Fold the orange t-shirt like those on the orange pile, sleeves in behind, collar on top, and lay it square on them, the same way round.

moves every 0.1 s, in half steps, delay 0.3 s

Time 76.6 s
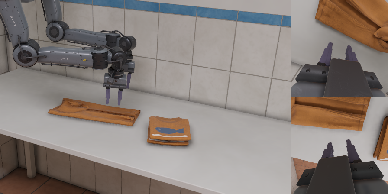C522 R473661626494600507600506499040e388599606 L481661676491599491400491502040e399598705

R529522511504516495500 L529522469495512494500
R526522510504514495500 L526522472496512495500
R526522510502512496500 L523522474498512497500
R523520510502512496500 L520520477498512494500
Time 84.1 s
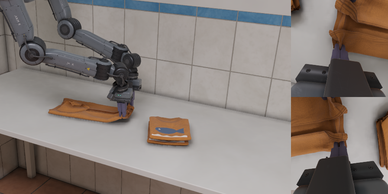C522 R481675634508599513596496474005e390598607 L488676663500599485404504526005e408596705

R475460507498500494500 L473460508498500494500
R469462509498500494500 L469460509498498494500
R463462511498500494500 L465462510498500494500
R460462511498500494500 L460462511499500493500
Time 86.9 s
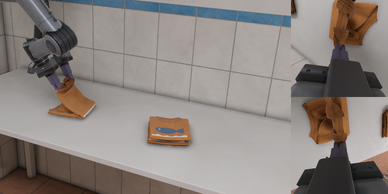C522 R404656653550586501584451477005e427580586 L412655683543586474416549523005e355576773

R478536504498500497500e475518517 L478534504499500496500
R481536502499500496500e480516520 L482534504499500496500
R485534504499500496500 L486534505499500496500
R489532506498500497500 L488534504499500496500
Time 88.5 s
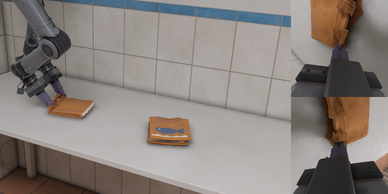C522 R394677656558581499579443479005e416588600 L402676686551581472421557521005e351579768

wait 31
R500500500500500500523 L500500500500500500523
hold
hold
hold
hold
hold
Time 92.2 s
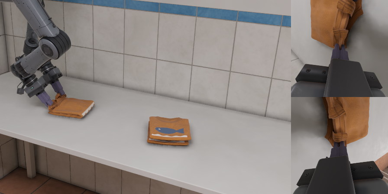C522 R394677656558581499579443479015e416588600 L402676686551582472420557521011e351579768

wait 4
L498500501
R494494502 L494494502
R490488503500500503500 L490490503
R488486504 L488486504500500503500
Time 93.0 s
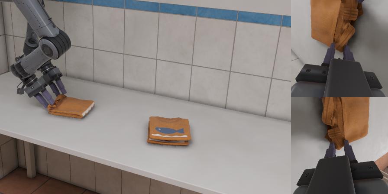C522 R394677656558581499579443479028e416588600 L402676686551581472421557521028e351579768

R488486504501500502500 L490484503
R489484506501500502500 L490484503501500502500
R492480503501500504500 L490484503502500503500
R497478500501500507500 L497480500502500506500
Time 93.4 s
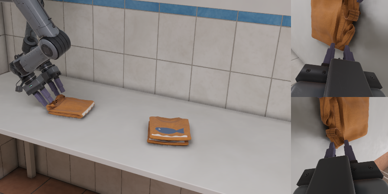C522 R392674657557582499580444479028e416588600 L400673687550582472420556521028e350577769

R504478499502500509500 L504478499503500510500
R510478497504500512500 L510476497504500515500
R516476495505500516500 L518476496504500518500
R522474493505500519500 L525478493504500518500
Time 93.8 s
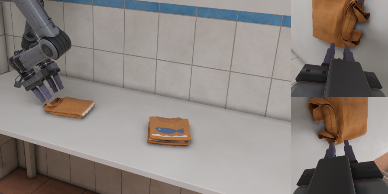C522 R391670658553585500583448478028e418587596 L399669687546585474417551522028e350575771

R529476492506500518500 L531480491505500516500
R533478490506500518500 L535480490505500519500
R540480489505500516500 L539482488505500519500
R544486488505500516500 L544488488505500516500
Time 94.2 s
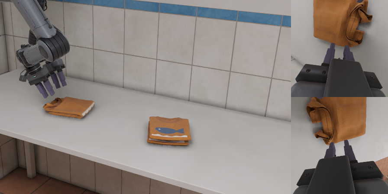C522 R396664656541591503589461476028e417586581 L404664686534591477411539524028e355576773

R546492487505500516500 L546494487505500516500
R547498486505500514500 L547498486504500515500
R550502486504500512500 L547504489503500513500
R552506485503500510500 L547508489503502513500
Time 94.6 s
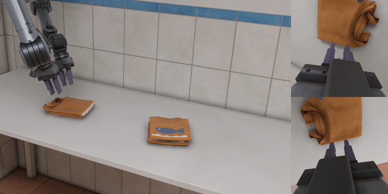C522 R405661654528596506593474475028e399589562 L413661683522596480407526525028e360581769

R551510483503500510500e413520522 L545512490504502515500
R552512485503500510500 L546514487503500513500
R552516485503502510500 L546516487504500512500
R546516487503502510500 L543516490504502512500
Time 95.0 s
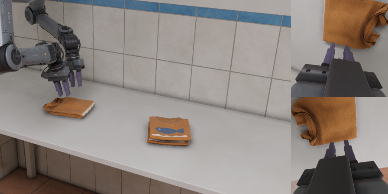C522 R415662650519598509596484475028e376594562 L424663681512598483405516525028e355590750

R546516487503502510500 L543516490503500510500
R543516487502500509500 L540516489502500509500
R538516490503500508500 L537516492503500508500
R534514489502502506500 L533514490503500508500
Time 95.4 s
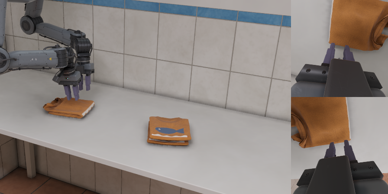C522 R426666647510599511596493475028e365598575 L434666678503599485404507526028e359597729

R528512491501500507500 L529512492502500506500
R516506495 L518508496501500504500
hold
L497500500
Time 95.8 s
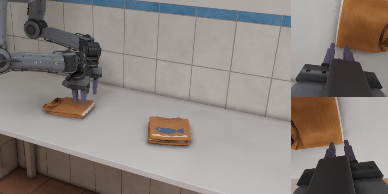C522 R433670645504599513597499475028e365600585 L442670676497599486403501526028e367600720

R500500500
R503502500500500500512 L500500500500500500512
R500508500 L498508501
R498514501 L498516501
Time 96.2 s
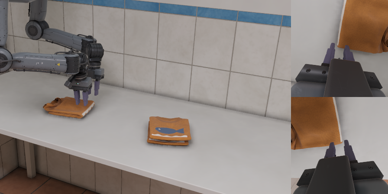C522 R434670645504599513597500475028e365600585 L442670676496599486403500526028e368600719

R498522501502502499500 L498522501
R498526501 L498524501502500499500
R498530501 L497528502
R498530504 L497530502
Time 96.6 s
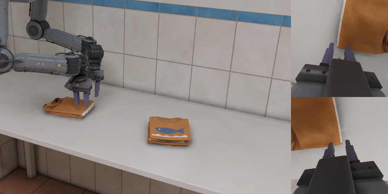C522 R434673645504599513597500474040e367600583 L442673676496599486403500526040e369600722

R497530502 L497528502
R498526501 L496526501
R498522501 L496522501
R498516501 L498516501
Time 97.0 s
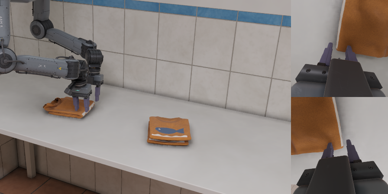C522 R433680646504599513597500474040e370600580 L441679677496599487403500526040e372600728

R500508500 L500508500
L500502500
hold
hold
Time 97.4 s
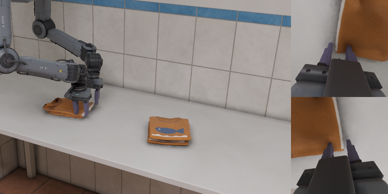C522 R433683646504599513597500474040e372600580 L441683677496599487403500526040e374600730

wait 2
R500502500 L500502500
R500504500 L500504500
hold
R500502500 L500502500
hold
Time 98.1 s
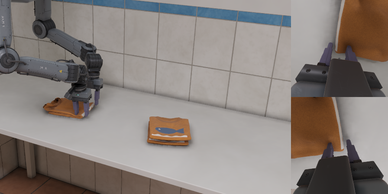C522 R433684646504599513597500474040e372600580 L441684677496599487403500526040e374600730

R500504500 L500502500
L500502500
R500504500 L499502498
R498504501 L499502498
R498504501 L500502500
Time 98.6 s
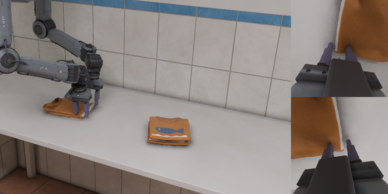C522 R433684646504599513597500474040e373599580 L441684677496599487403500526040e374600730

R500504500 L500502500
R500504500 L500504500
hold
hold
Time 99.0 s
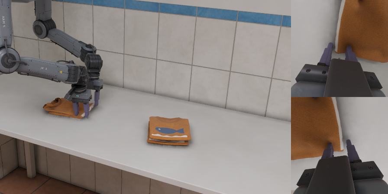C522 R433685646504599513597500474040e373599580 L440684677496599487403500526040e374600730

hold
hold
R498504501501500504500 L500502500500500503500
R498504501502500509500 L500502500502500509500
R500504500503500510500 L501504502504500512500
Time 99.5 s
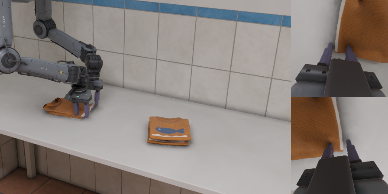C522 R433685646504599514597500474040e373600580 L441685677496599487403500526040e374600730

R499506498504500512500 L500506500503500513500
R500504500503500510500 L500504500503500513500
R500504500502500509500 L500502500503500510500
L499502498
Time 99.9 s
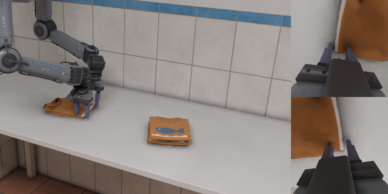C522 R433686646496599516596508474040e373600585 L441685677488599489404491526040e377601723

hold
hold
hold
R497502500500500500460 L500502500500500500460
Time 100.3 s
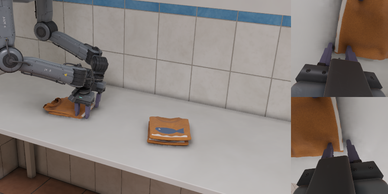C522 R433686646492598517596512474040e374601588 L440686677483598490404487526040e378601720

R496502501 L496500501
R491502502 L492500503
R488502501 L490500503
R488502501 L490500503
R491500502 L491500502
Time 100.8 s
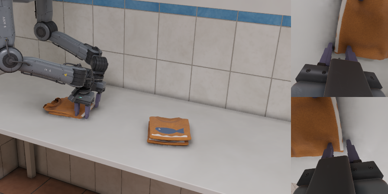C522 R432686646492598517596512474040e373601588 L440685677484598490404487526034e378601720

R493502501 L491502502
R488504501 L488504504
R487504503 L488504504
hold
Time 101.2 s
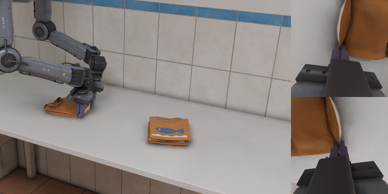C522 R431685647492598517596512474006e372601588 L438685677484598490404487526006e376601721

L494504502
hold
L496506501
L496506501
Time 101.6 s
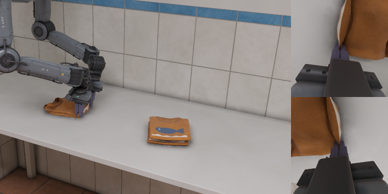C522 R430685647492598517596512474006e371601587 L437685678484598490404487526006e375601721

R496506501
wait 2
R496502498
R496496498e500492500 L496496501e501492502
R496482501e501476502 L496482501e501476502
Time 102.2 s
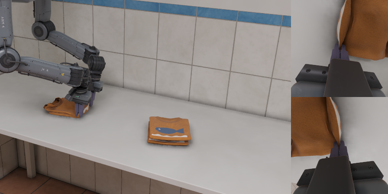C522 R430685647492598517596512474006e371601587 L437685678484598490404487526006e375601721

R497464500e501462502 L497466502e501462502
R500452500e498458501 L498452501e496458498
R502450499e498460504 L500448500e496458495
R500454500e498460504 L500454500e499460496
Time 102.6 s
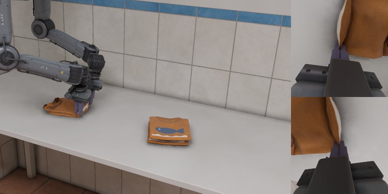C522 R429681647492598517596512474006e371596587 L436681678484598490404487526006e375596721

R500460500e501460502 L500460500e500460497
R500464500e503460500 L500464500e500460500
R500462500e501460502 L500462500e501460502
R500466500e503460500 L500466500e505460504
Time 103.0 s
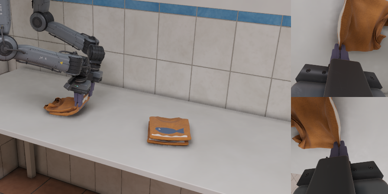C522 R429670647492598517596512474006e370587588 L437670678484598490404487526006e374587721

R500478500e508466497 L502480499e508466507
L500494500
R500500500
hold
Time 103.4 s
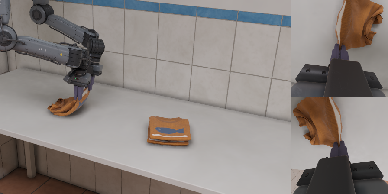C522 R429663647492598517596512474006e371578587 L437663678484598490404487526006e375579721

hold
hold
hold
hold
Le492498493
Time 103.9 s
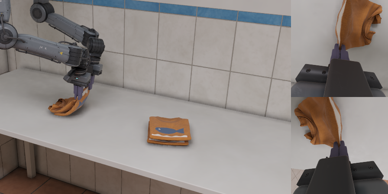C522 R429664647492598517596512474006e371578587 L436663678484598490404487526006e375578722

Le482498484
Le476498478
L500500500e477498480
Le479496483
Le482496484
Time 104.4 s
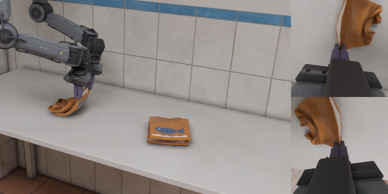C522 R429664647492598517596512474006e371578587 L436663678483598490404486526006e371578718

Le485498484
Le486498485
Re517498489
Re538494473
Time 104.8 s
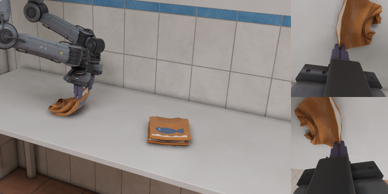C522 R429663647492598517596512474006e371578587 L437663678483598489404486526006e367577714

Re548492468
R500500500e549492469
Re552490469
Re553486471
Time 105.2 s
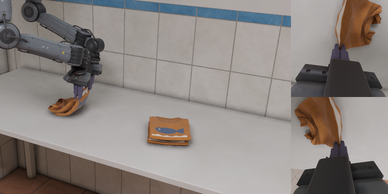C522 R429663647493598517596512474006e378577582 L437663678484598490404487526006e367577713

Re556482474
Re557480476
Re557478479
Re556478481
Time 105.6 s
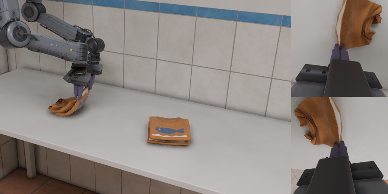C522 R429663647492598516596512474006e389574576 L437663678484598490404487526006e367577713

Re557474486
Re557472489
Re557470491
Re558470496
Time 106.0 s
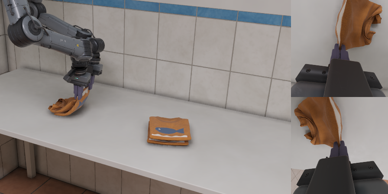C522 R429664647492598516596512474006e402569571 L437663678484598490404487526006e367577713

Re556468500
R500496500e550470502 L500496500
R500486500498498501500e533478500 L500486500499498498500
R497474500498496501500e516488495 L498476501500496497500
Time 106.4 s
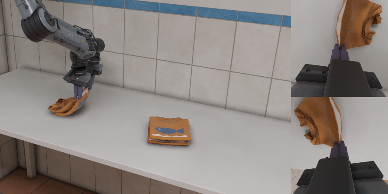C522 R429664647492598517596512474006e415562570 L437663678484598490404487526006e367577713

R497468502 L497470502500496497500
R500468500499500498500 L498468501
R500468500500500497500 L500468500499500498500
R498466501500500497500 L499466498499500496500
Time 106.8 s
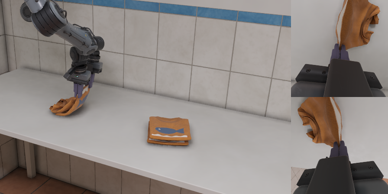C522 R429660647492598516596512476006e419558569 L436660678485598489404488524006e363577714

R498466501499500496500 L497466500
R500464500 L500464503500500497500
R500464500499500498500 L500464500
R500464500498500497500 L500464500498502497500
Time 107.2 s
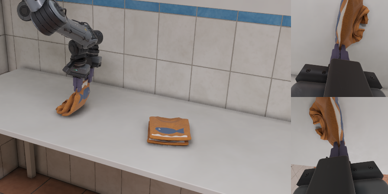C522 R428652647494599516597510476006e420557566 L436652678488599489403491524006e360576714

R498462501 L498462501499502496500
R498462501500500497500e512486496 L498462501500500497500
R501462502499500496500e520480497 L500464500500500497500
R502464499e520482500 L500464497498500497500
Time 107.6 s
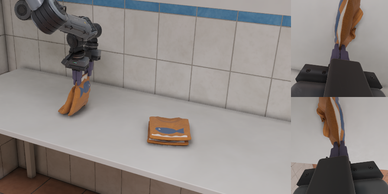C522 R428644647497599515597507476006e421555565 L436644678490599488403493524006e357575714

R498464501499500498500 L498464501
R498464501 L500464500499500498500
R501464502500500497500 L501464502500500497500
R501466502e522478503 L500466500500500497500
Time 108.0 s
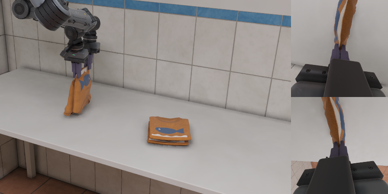C522 R428636647499599514597505476006e425552565 L436636678493599487403496524006e354574713

R502466499499500498500e535466506 L500466500500498497500e495498506
R506466501499498498500e539462508 L503466500e495500504
R511466504499492498500e541458511 L505466506499494498500e498500497
R521466507499488498500e544452514 L509466508499488498500
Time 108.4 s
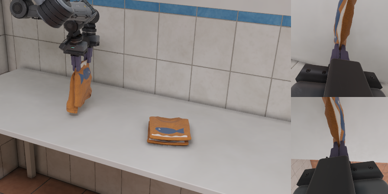C522 R428628648501599514597503475006e429547565 L436628678494599487403498524006e353573713

R532468508499484498500e542448515 L513468513500484500500
R536472510500480500500e541448516 L517472515500480500500
R537480512500480500500e535454516 L518480514499480498500
R538486513500482500500e524466514 L518488514502482499500
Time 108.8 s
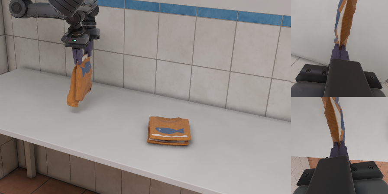C522 R432620649501599514598501482006e439537568 L437620680497599486402499518006e353573712

R539492515500482500500 L519492515502482499500
R544496514502482499500 L522494516500482500500
R544496514502482499500 L524496514500482500500
R545496516500482500500 L527498515500482500500
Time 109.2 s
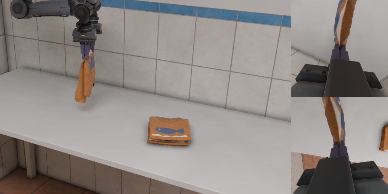C522 R440616651500599514600501496006e444529571 L441616683499599487400500503006e355574712

R548498519500482500500 L531498517500482500500
R550498519499482498500 L529498515500482500500
R552496518499482498500 L532498515500482500500
R552498521502484499500 L535496519500482500500
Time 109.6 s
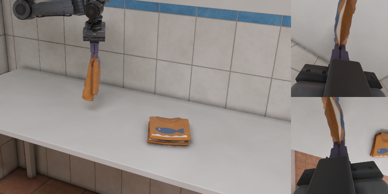C522 R450615655498599514599501510006e447526576 L447615686501599486401500490006e359575711

R553498519502484499500 L534498517502482499500
R553498519500482500500 L532500515502482499500
R552498521500482500500 L536498517500484500500
R552500521500484500500 L537498515500484500500
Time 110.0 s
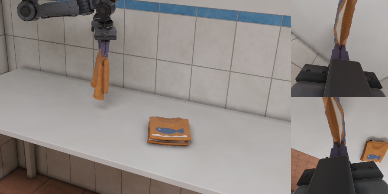C522 R462615659496599514597500523006e450524583 L454615690503599486403500476006e365576710

R553500519500484500500 L535498513500484500500
R552498521500484500500 L534500517500484500500
R549498520499486498500 L534500514500484500500
R545500518500486497500 L533500513500486500500
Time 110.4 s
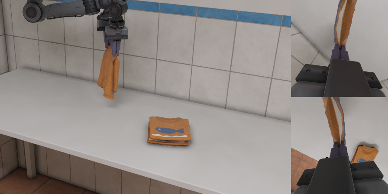C522 R473615664494599513593501536006e452521593 L462615693505599487407500464006e372577710

R545500518502486499500 L533498513500488500500
R541500516500488500500 L529500511500488500500
R523500510 L516498508
L502500503
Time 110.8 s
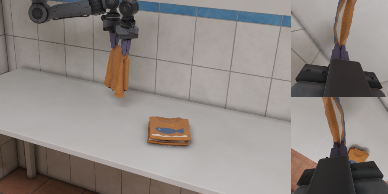C522 R484615668493599512589500546006e452518604 L469615697506599488411499454006e378578710

hold
hold
hold
R500500500
